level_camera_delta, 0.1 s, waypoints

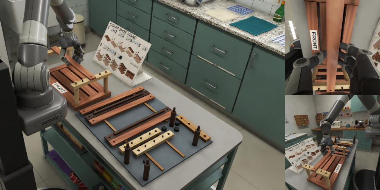R -348 944 1587, 5 100 4, 74 -6 66, 32, tips 0 -29 175, 30 27 178, 0 27 178, -30 27 178. Base. Camera 1131, 4 59 81, 100 -8 0

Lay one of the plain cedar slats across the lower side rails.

R500501500501500499509t500495500i500505500m500505500r500505500 B500500500
